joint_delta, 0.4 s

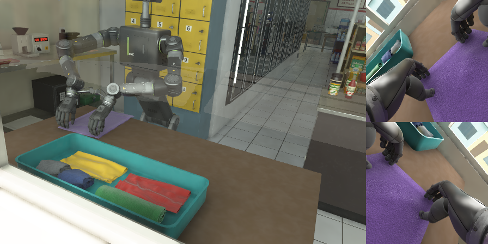R joints 77 26 -107 82 41 -43 66, 560 -71 817, 2 1 -100, 95 30 2, 41, tips 15 18 125, 21 74 125, 5 74 125, -13 74 122, -27 76 109. L joints 59 30 -81 90 27 -64 67, 539 97 818, 3 0 -100, -100 6 -2, 39, tips 15 -19 125, 21 -73 125, 4 -73 125, -12 -74 121, -28 -76 109. Torso joints 334. Base. Camera 1576 1057 1463, -84 -39 -38, -46 89 9

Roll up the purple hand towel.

R500487500457526522469499t500501500i500500500m499501500r500500500l500500500 L507479504453511519480501t500500500i500499500m500499500r500500500l500500500 B500500500
